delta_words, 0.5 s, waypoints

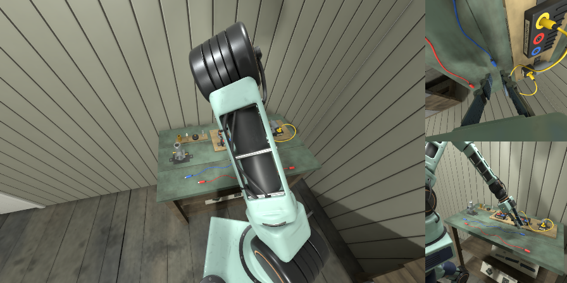R 312 600 468, 54 82 22, -14 -17 98, 25. Base. Camera 682, 0 77 64, 100 0 0

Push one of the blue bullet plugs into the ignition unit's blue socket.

R left 18 down 24 near 4 tipnear 7 ccw 10 tipright 12 B500500500
